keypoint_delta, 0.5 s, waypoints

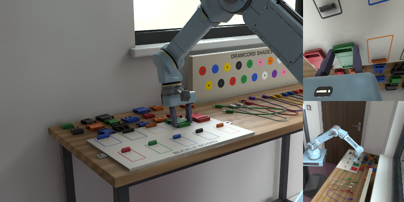R 66 335 1077, 10 98 -16, -84 0 -55, 46. Base. Camera 1160, -1 24 97, 100 3 0

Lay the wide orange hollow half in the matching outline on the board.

R498500502516499506491500489
